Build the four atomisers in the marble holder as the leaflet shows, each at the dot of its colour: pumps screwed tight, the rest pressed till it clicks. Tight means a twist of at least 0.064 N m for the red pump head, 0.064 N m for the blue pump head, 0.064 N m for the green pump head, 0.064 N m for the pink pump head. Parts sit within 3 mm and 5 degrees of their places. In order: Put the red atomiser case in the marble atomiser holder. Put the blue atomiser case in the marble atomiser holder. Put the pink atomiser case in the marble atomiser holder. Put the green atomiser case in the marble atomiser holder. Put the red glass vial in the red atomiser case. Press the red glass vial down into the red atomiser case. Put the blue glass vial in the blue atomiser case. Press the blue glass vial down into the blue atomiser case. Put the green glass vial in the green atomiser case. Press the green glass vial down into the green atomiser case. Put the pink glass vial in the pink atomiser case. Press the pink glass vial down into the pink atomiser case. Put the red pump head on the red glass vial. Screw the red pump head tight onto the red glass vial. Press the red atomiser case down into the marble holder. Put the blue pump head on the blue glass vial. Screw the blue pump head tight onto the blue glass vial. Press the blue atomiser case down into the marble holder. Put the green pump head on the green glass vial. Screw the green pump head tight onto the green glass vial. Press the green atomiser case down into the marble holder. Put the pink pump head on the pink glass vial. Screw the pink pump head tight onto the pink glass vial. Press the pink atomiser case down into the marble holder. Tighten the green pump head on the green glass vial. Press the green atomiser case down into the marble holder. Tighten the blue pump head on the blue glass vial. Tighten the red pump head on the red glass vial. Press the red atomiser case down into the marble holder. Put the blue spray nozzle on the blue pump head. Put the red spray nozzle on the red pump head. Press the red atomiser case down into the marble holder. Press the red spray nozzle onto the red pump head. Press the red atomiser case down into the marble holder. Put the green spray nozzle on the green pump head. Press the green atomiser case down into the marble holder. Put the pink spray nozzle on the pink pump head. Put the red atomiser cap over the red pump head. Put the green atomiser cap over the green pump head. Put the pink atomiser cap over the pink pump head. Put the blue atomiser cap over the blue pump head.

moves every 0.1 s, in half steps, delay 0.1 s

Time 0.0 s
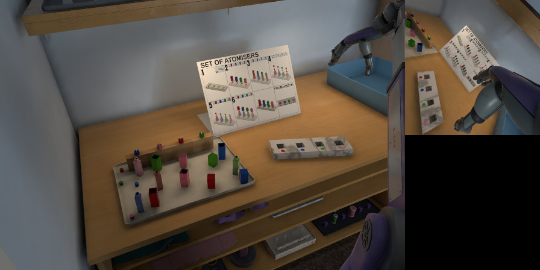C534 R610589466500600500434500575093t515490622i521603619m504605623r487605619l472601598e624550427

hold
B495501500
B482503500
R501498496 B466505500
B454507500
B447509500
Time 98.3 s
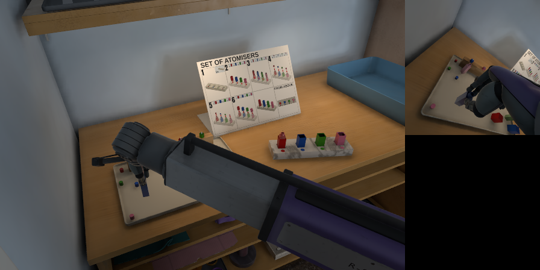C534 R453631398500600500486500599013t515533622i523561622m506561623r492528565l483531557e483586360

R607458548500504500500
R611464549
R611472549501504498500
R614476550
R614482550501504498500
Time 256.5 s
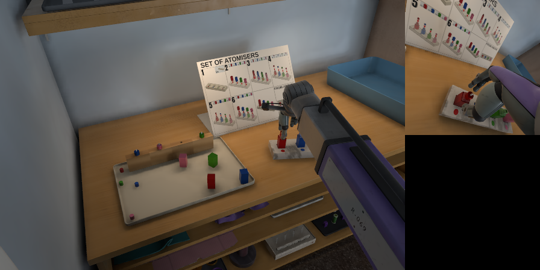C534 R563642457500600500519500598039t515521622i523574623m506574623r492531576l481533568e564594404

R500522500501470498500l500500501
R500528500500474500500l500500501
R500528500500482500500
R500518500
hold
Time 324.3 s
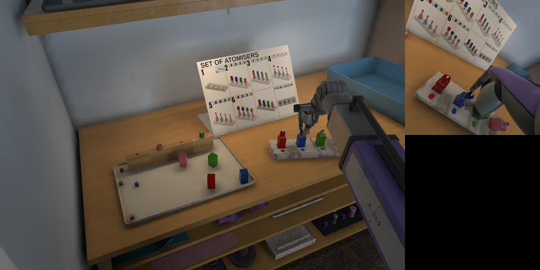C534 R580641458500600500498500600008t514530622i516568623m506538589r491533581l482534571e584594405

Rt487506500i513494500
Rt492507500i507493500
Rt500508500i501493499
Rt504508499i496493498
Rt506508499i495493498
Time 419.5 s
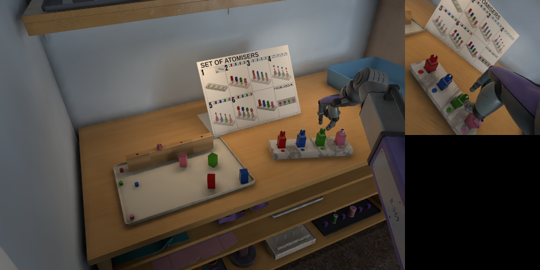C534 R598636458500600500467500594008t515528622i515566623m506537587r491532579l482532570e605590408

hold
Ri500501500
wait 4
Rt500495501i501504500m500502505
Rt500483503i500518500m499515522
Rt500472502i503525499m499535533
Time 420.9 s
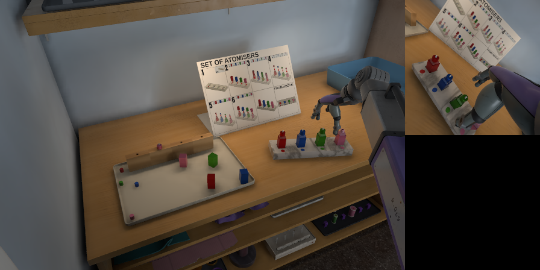C534 R598635458500600500464500593089t516494623i522601620m506595624r491532579l482532570e606589409

R501500498t499499499i501498501m500501499
R499510498t500504500i500494502m500494500
R499518498498500499500t500508501i500491503m500489500
R498522499t500510500i500490503m500489500
R500520500t500511500i500489502m500489500
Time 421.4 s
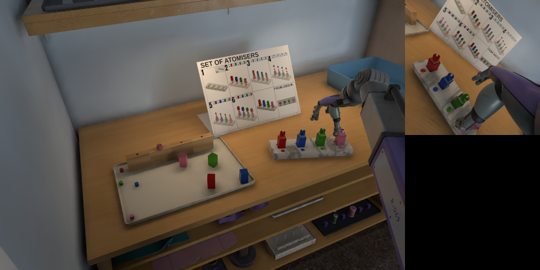C534 R598637458500600500464500593090t515494622i524599621m506598623r491532579l482532570e606591409

R500516500t500511499i500489501m500489499
R501512498t500511500i500489501m500489500
Rt500509500i500489500m500489500
Rt500508500i500489500m500489500
Rt500506500i500492500m500495500
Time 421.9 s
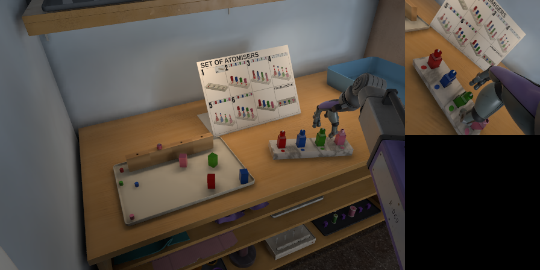C534 R598641458500600499464501593053t515511622i524581623m506579623r491532579l482532570e606594409

Rt500507500i500495500m500495500
Rt500507500i500495500m500496500
Rt500508500
R500500500t500499500i500496500
Rt500504499i500495499m500496499r500499497l501500498
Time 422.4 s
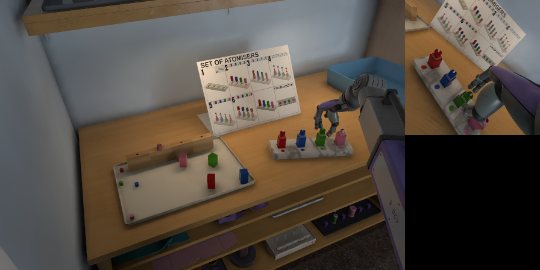C534 R598641458500600499464501593035t515521622i524571623m506570623r491532579l482532570e606594409

Rt499501500i500497500m500498500r500500499l500500501
Rt500505500i500495500m500495500l500500501
Rt500504500
Rt500505500i500494499m500495500
Rt500505500i500495499m500495500
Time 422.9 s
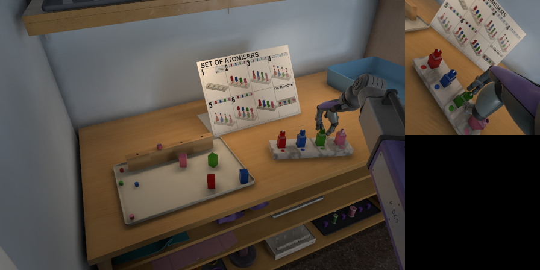C534 R598641458500600499464501593025t515525622i524565623m506565623r491532578l482532570e606594409

Rt500504500i500496499m500495500
Rt500505500m500495500
Rt500505500
Rt499500500
Rt500502500i500504501
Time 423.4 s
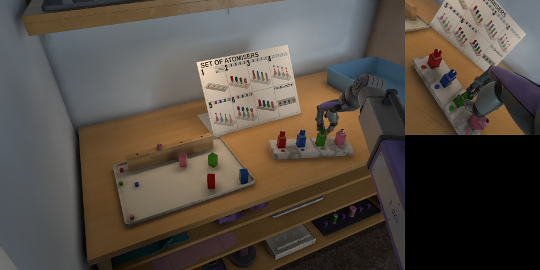C534 R598641458500600499464501593013t515531622i524559622m506558623r491532578l482532570e606594409

Rt501512496i499499500m500494497r500499498l501500499
Rt502522491i498494498m499490495r500499496l501499496
Rt502520492m499489495l502499496
Rt501514495i499495499m500491496r500499496l502499496
Rt501515495i499491498m500491496r500499496l502499496
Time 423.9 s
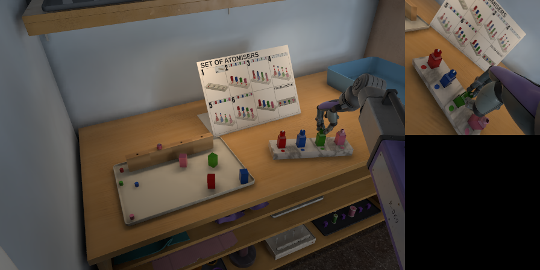C534 R598641458500600499464501593009t516535621i523561622m506558623r492531576l482532568e606594409

Rt500515494r500499496l501499496
Rt500517493i499489497m500489495r500499496l501499496
Rt500518493m500490496r500499496l500500497
hold
R499498498500506500500t501519492m499489495r500499496l500500498
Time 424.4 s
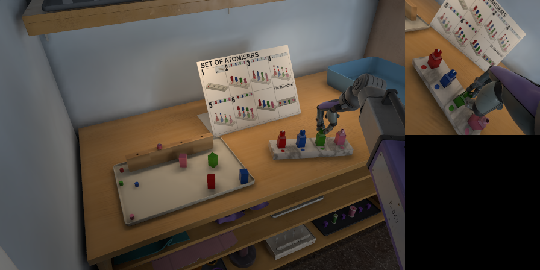C534 R598641458500600499464501593008t516535622i524560622m507556622r492529571l484530561e606594409

R499498498500512500500t501520492r500499496l500500498
R498498499500520500500r500499496
R500498500500526500500t501521491i497490497r500500496l500501499
R500498500501534498500l500501499
R501498498501540498500
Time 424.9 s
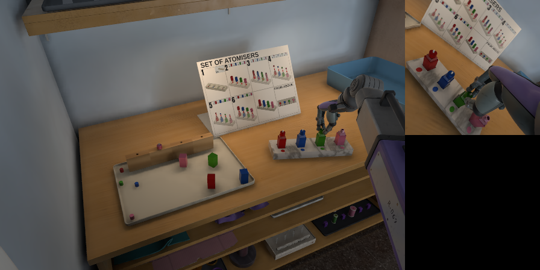C534 R598641458500600499473501596008t516535622i524560622m507556623r492528567l483530558e604594408

R499498498502542501500t503522490i498489497m499487494r500501497
R499498498500542500500t504525489i498488497m498486493
R498498499500542500500i498487496m498485492
R500498500501540498500t506524490i498489497m498486493
R498498499501534498500t506520491i498490497m500493496
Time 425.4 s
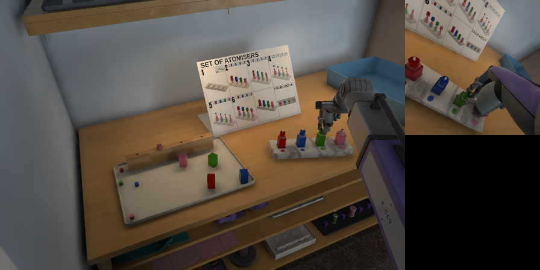C534 R598641458499600499509501600005t513536621i524560622m505553621r492529564l483531556e596594405

R501498498501526498500t506516493i497489497m500501500
R500498500500514500500t507513494i497490497m501508504
Rt508512495
Rt508509496i497491498m501509505
Rt508511496i497489498m501508505
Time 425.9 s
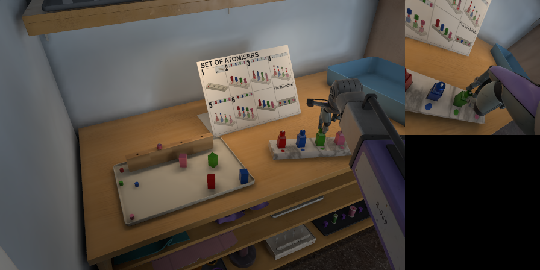C534 R598641458500600500527500596001t512539620i525563623m505546618r492529564l483531556e592594406

Rt507512495
Rt503506498i499494499m500504502r500500499
R498500499t499501500i500499500m500500499r500500501
Rt499500500i500501500r499500500
Rt499500499m500501500r500500499
Rt499500499i499501500m500502500r500500499
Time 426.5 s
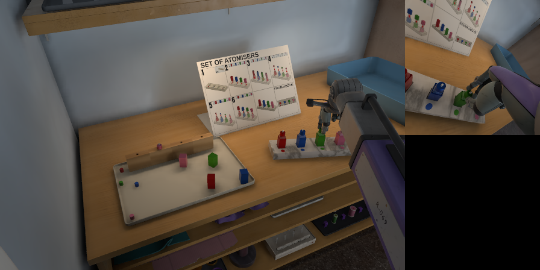C534 R598641458500600500527500596004t513537621i525565623m505547618r492529564l483531557e592594406

Rt499499499m500503500
Rt500496500i500504500m500508502r500500501
R501498498t501491501i499508499m501520504r500500505l500500502
Rt501491501i499509499m501525505r499501510l500500509
Rt501493501i499504499m501520504l500500506
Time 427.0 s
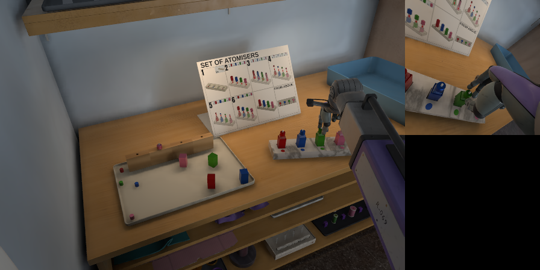C534 R598641458500600500527500596014t513533621i524569624m506554619r492529566l483531557e592594405

Ri500498500m500506502r499502508l500501509
Ri500495500m500498500l499502507
Rt501499500m500496500r500501503
Rm500498500
hold
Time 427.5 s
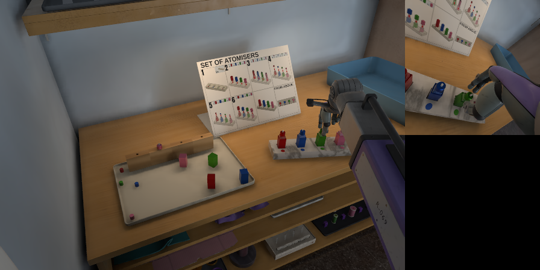C534 R598641458500600500527500596029t515526622i524570623m506569623r491531578l482532569e592594405

hold
R500500500500492500500
R501500498500484500500
R501500498500474500500
R501498498500466500500l501500501
R500498500500462500500
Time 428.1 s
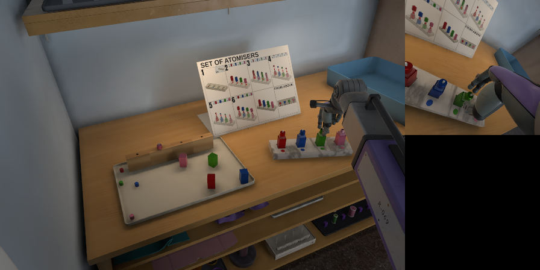C534 R598641458500600500515500599029t515526622i524570623m506569623r492531578l482533570e594594405

R500498500500462500500
R500498500500462500500l500500501
R501498498500462500500
R502498499500464500500
R501500498499464502500
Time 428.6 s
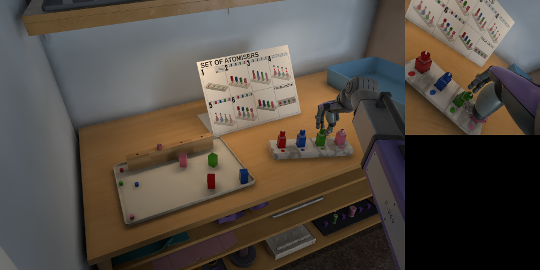C534 R598641458501600500483500599029t515526622i524570623m506569623r492531578l482532570e601594407

R501500498499470502500
R500498500501476502500
R500498500
R500498500500496500500
hold
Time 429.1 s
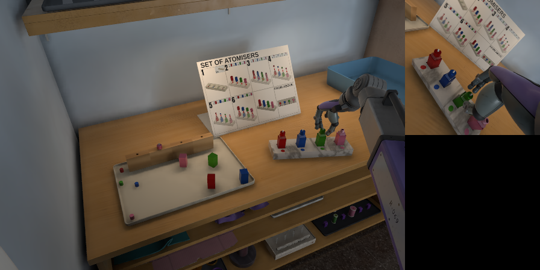C534 R598641458500600500464500593029t515526622i524570623m506569623r492531578l482532570e606594409

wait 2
Rt500502500i500498500m500497500
Rt500504500i500497500m500495500
Ri500497500m500495500
Rt500504500i500497500m500495500
Rt500503500i500497500m500495500
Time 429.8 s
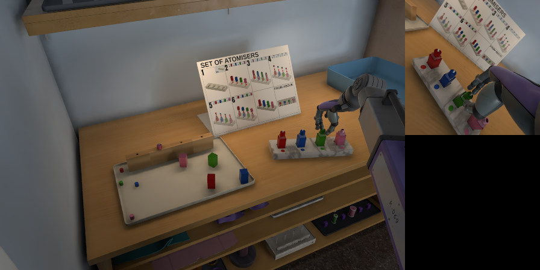C534 R598641458500600500464500593022t515529622i524567623m506565623r492531578l482532570e606594409

Rt500503500i500497500m500495500
Rt500503500i500497500m500495500
Rt500504500i500497500
Rt500499501i500496500m500499500
Rt500499500
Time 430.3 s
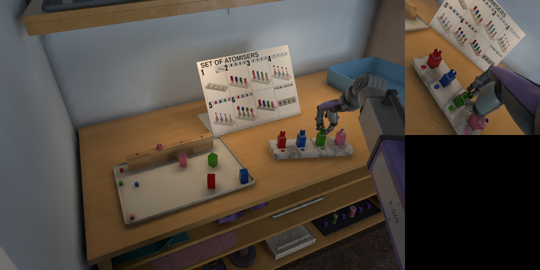C534 R598641458500600500464500593013t515532622i524563623m506559623r492531578l482532570e606594409

Ri500496499m500500499
Rt500507498i500498500m500496499
Rt502519493i499494498m499491496r500499497l501500497
Rt502523491i498492498m499489495r500499496l502499496
Rt502520492i498490497r500499496
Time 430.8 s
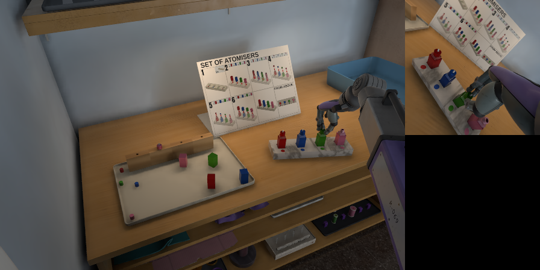C534 R598641458500600500464500593010t515534622i524560622m506557623r492531578l482532570e606594409

Rt502517493i498488497m500491496r500499496l502499496
Rr500499496l501499496
Rr500499496l501499496
Rr500499496l501499496
Rt502519492r500499496l501500496
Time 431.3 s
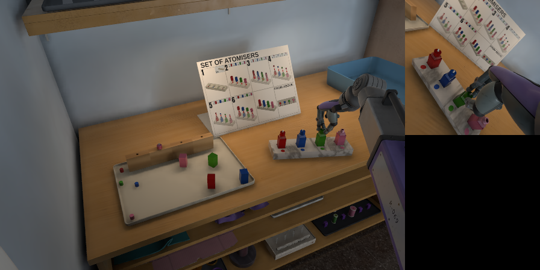C534 R598641458500600500464500593008t515535621i524559622m506556622r492529571l483530562e606594409

R501498498500502500500r500499496
R501498498500508500500r500499496
R501498498500516500500t502520492r500500496l500501498
R498498499500524500500
R498498499500532500500i497489497r500500497
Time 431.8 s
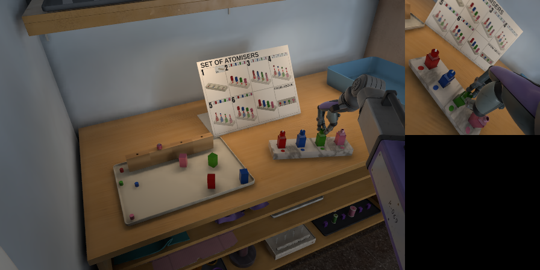C534 R598641458500600500471500596008t515535622i524559622m506556622r492528567l484531558e605594408

R498498499500538500500r500500497
R501498498500540500500
R501498498501540498500t505522490i498489496m499490495
R499498498501540498500
R498500499500536500500
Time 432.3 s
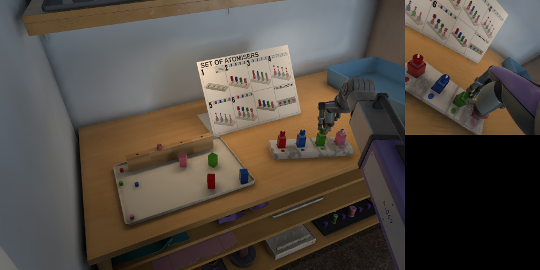C534 R598641458500600500502500600008t512535621i524559622m505556623r492528565l483531557e599594406

R500498500500528500500t507523490i497487496m500488494
R500498500500516500500t508524489i496486495m501487493
R501498498501508498500t509524489i496484495m501489494
R501498498500506500500t507521491m500493497
R499498498500506500500t506523490i497482494m498493497
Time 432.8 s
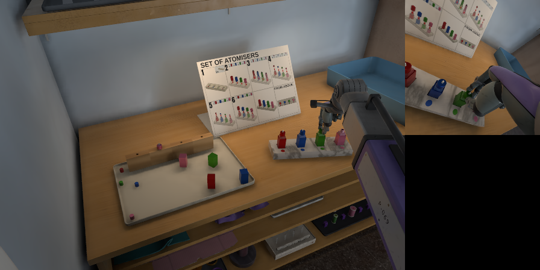C534 R598641458500600500519500598005t514537621i524561623m507553621r492528565l483531557e594594405

R498498499500506500500t507524489i497481494
Rt507522490i497485495m499495497
Rt506514495i496488497m500504502r500501498
Rt506510496i496490497m501508504
Rt507509497i497490498m501508504
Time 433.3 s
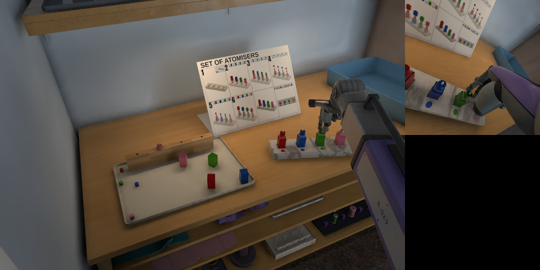C534 R598641458500600500522500598002t514538621i525561623m505548619r492528564l483531557e593594405

Rm501506503
Rt505508498i498491498m500503502
Rt501503499i499497499m500501500r500500499
Rt499500500i500501500m500499500r500499500l501500500
Rm500500499r499500500l501500500
Rt500499500i500501500m500502500r500500499l499500500
R501500498r500501500l499500500
Rt500497500i500502500m500505501
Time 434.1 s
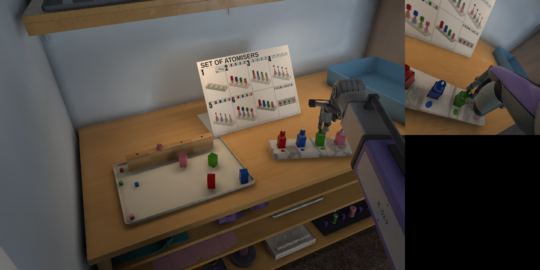C534 R598641458500600500522500598006t513536622i524564623m506550620r492528564l484531556e593594405

Rt501493500i499506500m500512502r500500503l500500502
Rt501490500i499510500m500516502r499500503l500500508
Rt501489500i499510499m500517501r499501509l500501510
Rt501492500i500506500m501512501r499501508l500501510
Ri500502500r499501506
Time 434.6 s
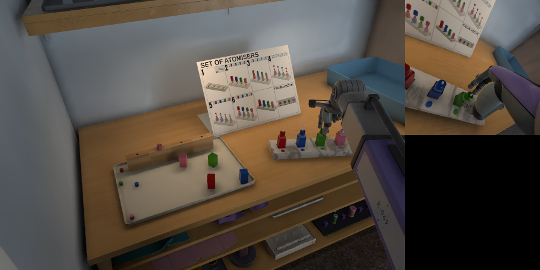C534 R598641458500600500522500598029t514526622i524573623m506567622r492529569l482531562e593594405

Ri500499500r500501503l500500504
Rr500501503l500501502
Rl500501502
R500502500500492500500l500501502
R498508499500482500500
R500516500500472500500
